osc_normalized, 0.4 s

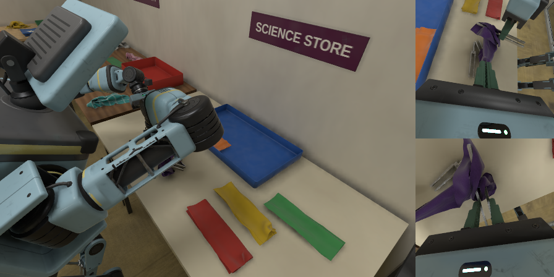R 430 -26 117, 0 1 -100, -35 -94 -1, 22. L 497 121 167, -7 -74 -67, -100 10 0, 2. Base. Camera 119 -638 714, 53 58 -62, 75 -66 2

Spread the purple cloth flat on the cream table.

[-0.002, -0.036, 0.134, -0.008, -0.008, 0.246, 0.77, 0.025, 0.045, 0.057, -0.051, -0.006, -0.001, 1.00, 0.000, 0.000, 0.000]
